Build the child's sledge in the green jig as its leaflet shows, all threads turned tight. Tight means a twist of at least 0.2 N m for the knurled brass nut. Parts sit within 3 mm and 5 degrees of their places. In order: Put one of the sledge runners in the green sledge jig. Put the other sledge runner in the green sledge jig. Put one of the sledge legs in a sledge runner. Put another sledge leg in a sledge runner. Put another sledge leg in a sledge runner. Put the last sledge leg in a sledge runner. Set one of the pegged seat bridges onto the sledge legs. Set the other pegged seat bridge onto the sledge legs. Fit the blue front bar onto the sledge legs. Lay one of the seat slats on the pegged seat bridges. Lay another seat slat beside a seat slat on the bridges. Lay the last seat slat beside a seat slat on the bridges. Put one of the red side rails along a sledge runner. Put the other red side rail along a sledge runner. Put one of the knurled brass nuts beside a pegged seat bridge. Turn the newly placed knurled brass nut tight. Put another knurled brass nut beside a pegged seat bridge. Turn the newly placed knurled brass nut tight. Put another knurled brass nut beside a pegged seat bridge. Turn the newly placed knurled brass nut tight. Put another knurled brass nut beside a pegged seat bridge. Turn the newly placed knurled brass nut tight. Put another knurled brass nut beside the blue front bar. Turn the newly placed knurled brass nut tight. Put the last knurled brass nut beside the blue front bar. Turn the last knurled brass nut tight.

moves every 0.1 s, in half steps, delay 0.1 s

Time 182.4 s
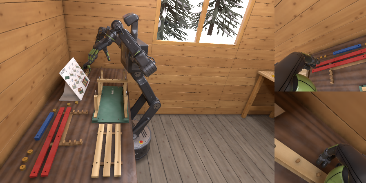C529 R364701711500600500400500493044t515518625i523576626m506576626r490540566l479539559e415584718 L450587497500600500588500548096t515512623i521394624m504394625r487393622l472396602e524589488

R504508503e519518525
hold
hold
Rt500503500i500496500m500497500
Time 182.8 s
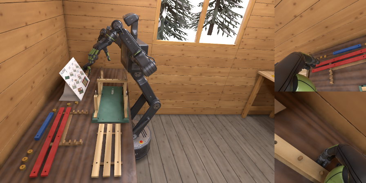C529 R364704712500600500400500493044t515518625i523576626m506576626r490540566l479539559e419588723 L450587498500600500588500548096t515512623i521394624m504394625r487393622l472396602e524589488

Rt500506500i500494500m500494500
Ri500493500
Rt500505500i500493500m500494500
Rt500505500i500493500m500494500
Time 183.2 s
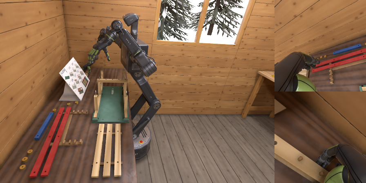C529 R364704712500600500400500493034t515522625i523571626m506571626r490540566l479539559e419588723 L450587497500600500588500548096t515512623i521394624m504394625r487393622l472396602e524589487

Rt500505500i500498500m500494500
Rt500502499i500497499m500499499
Rt500506498i500495498m500498498
Rt500511497i500493498m500496498r500500497l500500498
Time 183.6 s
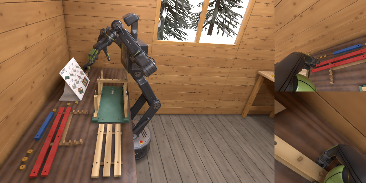C529 R364704712500600500400500493029t515524625i523568626m506568626r490540566l479539559e419588723 L450587497500600500588500548096t515512623i521394624m504394625r487393622l472396602e524589488

Rt501514497i499492498m500494498
Rr500500497l501500497
Rr500500497l501501497
Rr500500497
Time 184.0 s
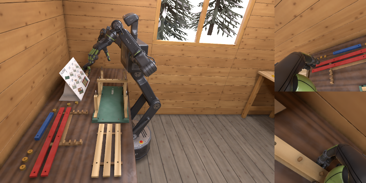C529 R364704712500600500400500493028t515524624i524567626m506567625r490540563l479539557e419588723 L450587497500600500588500548096t515512623i521394624m504394625r487393622l472396602e524589488

Rr500500497l500500498
Rr500500497l500500498
hold
R502484500r500501497l500501498
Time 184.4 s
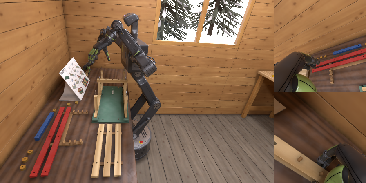C529 R364704712500600500400500493028t515524624i524567626m506567625r490540560l479540554e419588723 L450587497500600500588500548096t515512623i521394624m504394625r487393622l472396602e524589488

R502464500e499468492
R500438498e497440479
R500418500r499501499l500501499e505424478
R502406500e513416478
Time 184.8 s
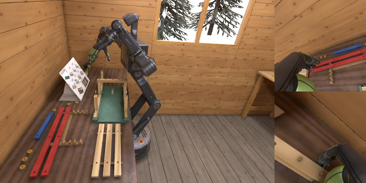C529 R364697712500600500400500493028t515524624i524567626m506567625r490541557l479541552e419581721 L450587498500600500588500548096t515512623i521394624m504394625r487393622l472396602e524589488

R502404500e519418476
R502406500r500502499e527424482
R502408502500502498500e538430489
R502406502
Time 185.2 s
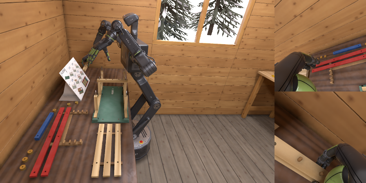C529 R364678711499600500400499493028t515524624i524567626m506567625r490542556l478542552e424564717 L450587497500600500588500548096t515512623i521394624m504394625r487393622l472396602e524589487

R502406500
R502406500
R502406500
R502408500
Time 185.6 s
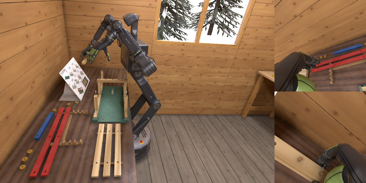C529 R364658712500600500400500494028t515524624i524567626m506567625r490543556l478542551e434551716 L450587497500600500588500548096t515512623i521394624m504394625r487393622l472396602e524589487

R502408500e561470514
R502410502e561482523
R502414502e558490522
R502428500e546498518
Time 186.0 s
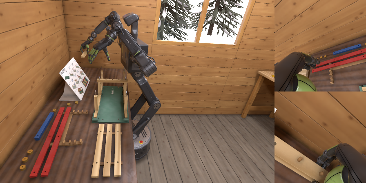C529 R364639712500600500400500494028t515524624i524567626m506567625r490543556l478542551e447544719 L450587497500600500588500548096t515512623i521394624m504394625r487393622l472396602e524589487

R500446500e530500514
R500470500
R500486500
hold
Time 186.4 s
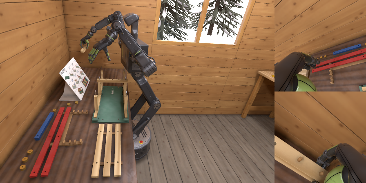C529 R364628712500600500400500494028t515524624i524567626m506567625r490543556l478542551e454544722 L450587497500600500588500548096t515512623i521394624m504394625r487393622l472396602e524589487

hold
hold
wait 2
R502500500
Rt502513497m500495499
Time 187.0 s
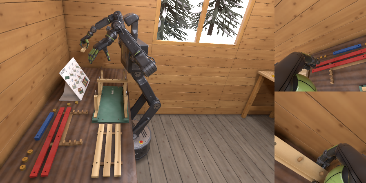C529 R364628712500600500400500494028t515524624i524567626m506567625r490543556l478542551e454544722 L450587497500600500588500548096t515512623i521394624m504394625r487393622l472396602e524589487

hold
hold
hold
B500504501
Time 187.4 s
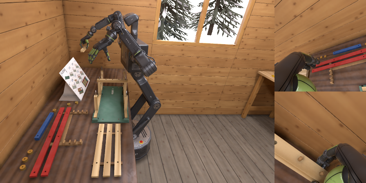C529 R364628712500600500400500494028t516524624i524567626m506567626r490543556l478542551e454544722 L450587497500600500588500548096t515512623i521394624m504394625r487393622l472396602e524589487

B500510502
B500517504
B500524505
B499530506
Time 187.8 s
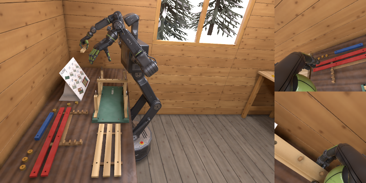C529 R364628707500600500400500493028t516524624i524567626m506567626r490543556l478542551e455544718 L452586493500600500587500549096t515512623i521394624m504394625r487393622l472396602e526589484

R505494495 B499536507
B499540509
B499545510
B499550511
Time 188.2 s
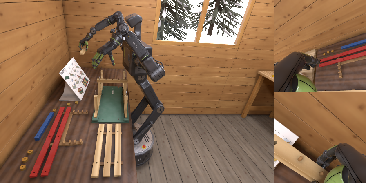C529 R368628688500600500400500490028t516524624i524567626m506567626r490543556l478542551e458543703 L461587476500600500586500551096t515512623i521394624m504394625r487393622l472396602e534589471

B499555512
B499558513
B499561513
B499563513
